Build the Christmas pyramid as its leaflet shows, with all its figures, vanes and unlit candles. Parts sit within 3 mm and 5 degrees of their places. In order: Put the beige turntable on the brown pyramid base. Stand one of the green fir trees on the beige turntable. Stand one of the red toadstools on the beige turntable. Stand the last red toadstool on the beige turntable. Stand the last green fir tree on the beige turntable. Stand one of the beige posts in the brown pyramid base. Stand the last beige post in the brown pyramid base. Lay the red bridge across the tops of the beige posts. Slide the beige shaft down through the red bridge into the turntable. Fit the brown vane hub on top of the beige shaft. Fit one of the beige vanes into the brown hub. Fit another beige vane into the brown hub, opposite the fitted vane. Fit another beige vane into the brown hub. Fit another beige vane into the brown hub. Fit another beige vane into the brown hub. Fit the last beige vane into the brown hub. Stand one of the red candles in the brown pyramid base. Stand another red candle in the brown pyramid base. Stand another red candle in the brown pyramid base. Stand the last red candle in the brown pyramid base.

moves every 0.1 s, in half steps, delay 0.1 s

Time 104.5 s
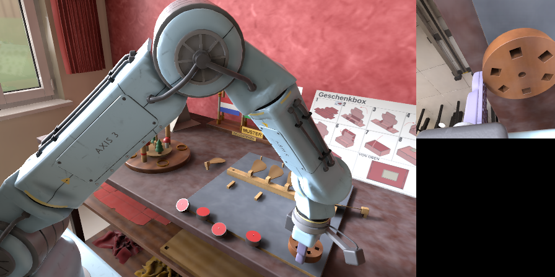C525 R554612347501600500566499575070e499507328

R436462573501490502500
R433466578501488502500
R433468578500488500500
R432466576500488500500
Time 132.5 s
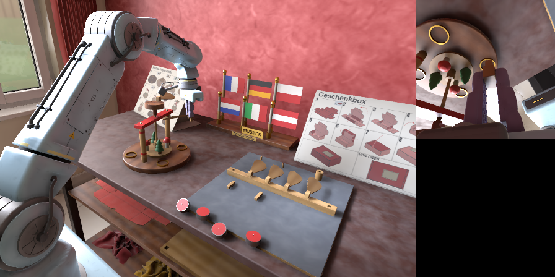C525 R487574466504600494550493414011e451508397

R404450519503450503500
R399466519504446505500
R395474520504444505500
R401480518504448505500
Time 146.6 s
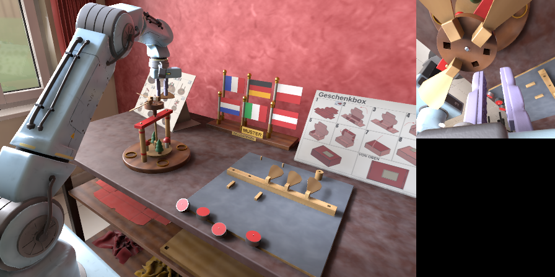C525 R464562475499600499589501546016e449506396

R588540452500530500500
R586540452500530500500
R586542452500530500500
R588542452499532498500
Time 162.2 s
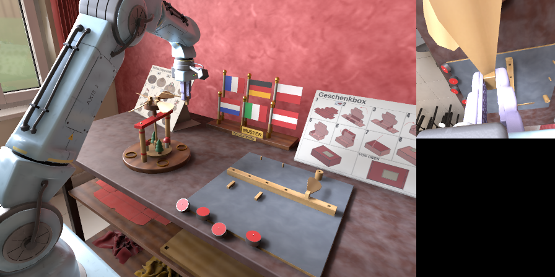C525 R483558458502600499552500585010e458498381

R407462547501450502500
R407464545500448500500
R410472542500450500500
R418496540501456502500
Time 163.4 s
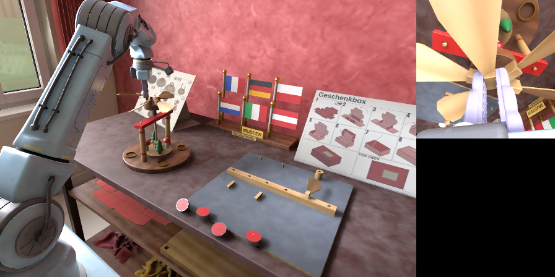C525 R448562476501600500488500599010e448505395

R500500500500498500500
hold
R500500500500500500500
hold
R500502500
R498506501
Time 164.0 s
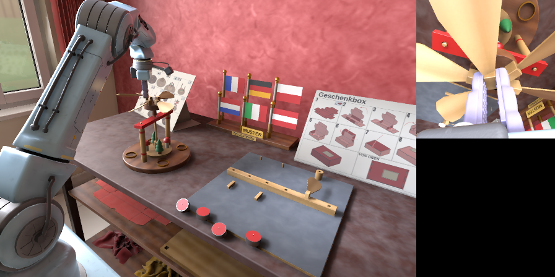C525 R448562476501600500488500599010e448505395

R498508501
R498510501e507504502
R500512500e509504502
R502514499
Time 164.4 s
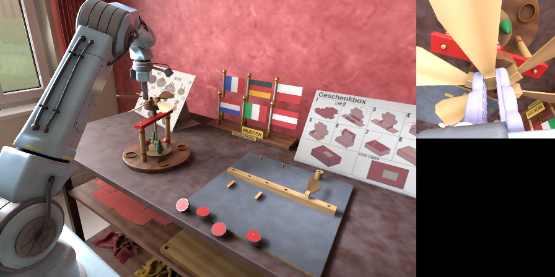C525 R448563476501600500488500599010e449505395

R500514500
R500514500
hold
hold
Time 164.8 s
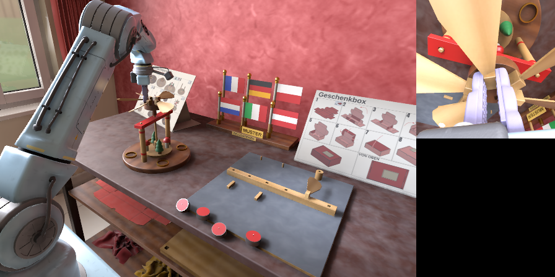C525 R448567476501600500488500599010e450506395

hold
R500500500499500498510
R500500500499500498505
R500500500500500500500
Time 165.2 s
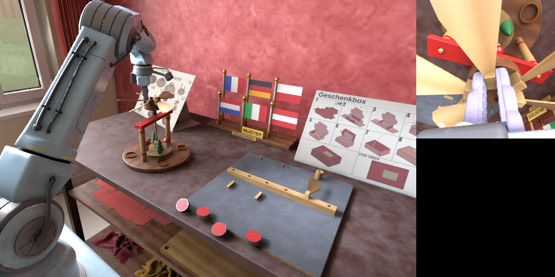C525 R448567476502600500488500599014e449506396

R500500500
hold
hold
R500480500
R500454500
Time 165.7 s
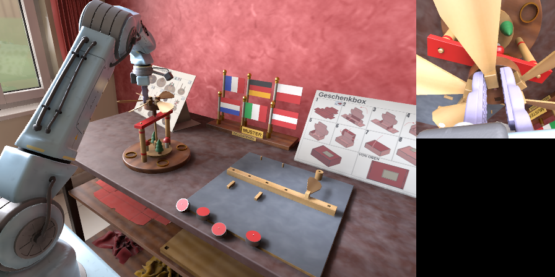C525 R448567476501600500488500599016e449506396

R501426498
R509414495500504500500
R541436478500522500500
R574478462500538500500
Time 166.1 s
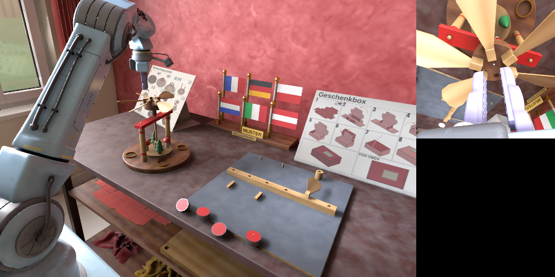C525 R449552475501600500489500599016e447504394

R591512453500544500500
R593532453500546500500
R591540453501546502500
R591542453501546502500
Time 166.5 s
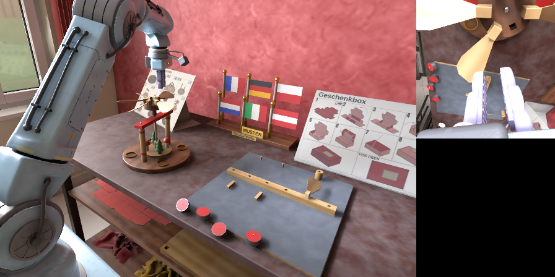C525 R466553465501600500521500598016e453499386

R588540452500546500500
R588540452500544500500
R589540454498544501500
R591542453498546499500
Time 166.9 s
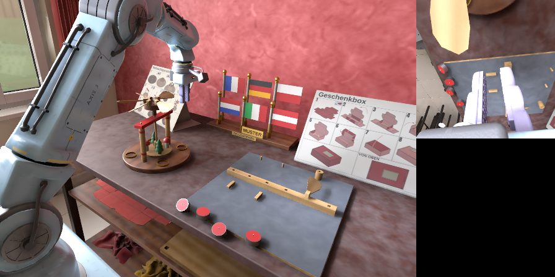C525 R486562455500600500553500585016e460498379

R591542453499546498500
R589540454500544500500
R589540454500544500500
R591542453500546500500
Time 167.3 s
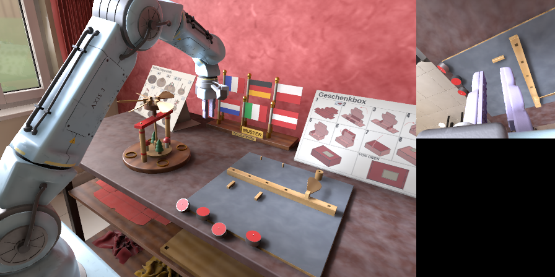C525 R506571444500600499579500561016e467500376

R588540452500544500500
R590542451499544498500
R589542454498546499500
R589542454498546501500
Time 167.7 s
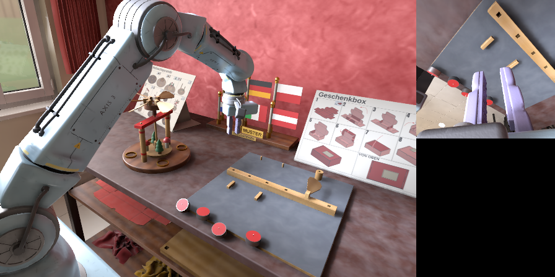C525 R526580433500600499595501531016e476505375

R591542453500544500500
R591540453499544498500
R589540454499546498500
R589542454500546500500
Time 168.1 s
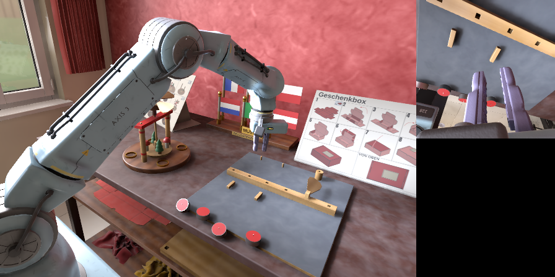C525 R546589423499600499600501496016e487513375

R589542454498544501500
R589542454498544499500
R587542454499544498500
R580540458499540498500
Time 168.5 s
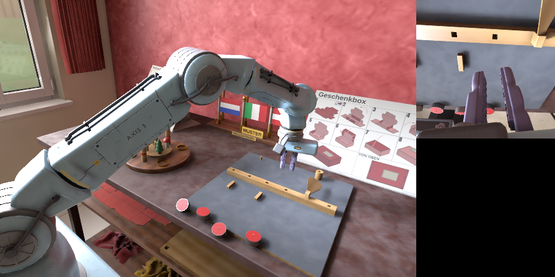C525 R565599412499600498592501462016e498526374

R554540472499528498500
R527538486500514500500
R509522495
hold
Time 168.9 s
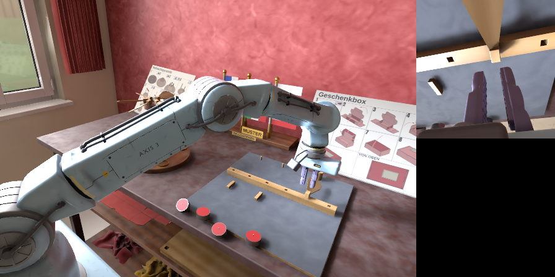C525 R578607405498600498582500442016e506539373

hold
hold
R500500500
R502508501499500498507
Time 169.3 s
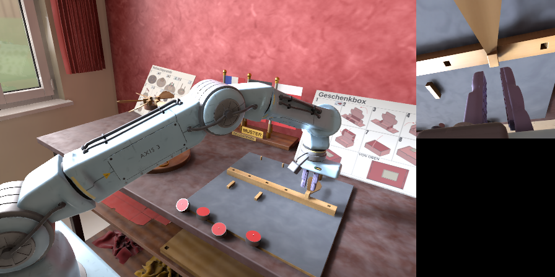C525 R578608405498600498582500442016e507539373

R506524507
R509534508
R509534502
R505522496
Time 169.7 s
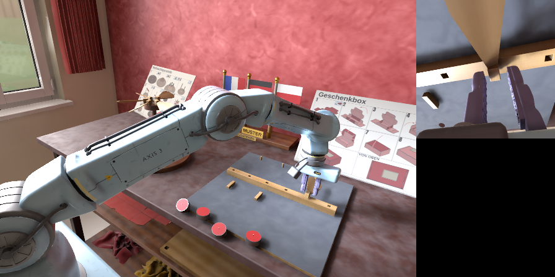C525 R579614406499600498582500442023e508543374

hold
R500502500
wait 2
R500500500500500500477
hold
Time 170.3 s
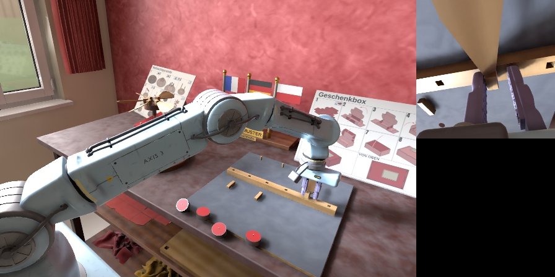C525 R580616406499600498581500442023e509545374

hold
hold
hold
hold
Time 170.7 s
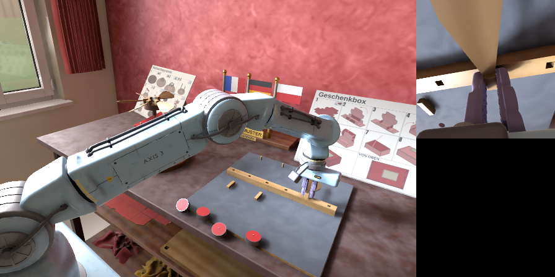C525 R580616406499600498581499442011e509545374

R500490500
R500472500
R493452504500502500500
R482438511500504500500
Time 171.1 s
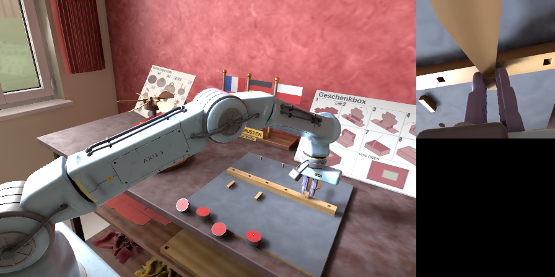C525 R580613406499600498581500442011e508543374

R462436526500508500500
R434448540500514500500
R417460551500516500500
R413462552500516500500
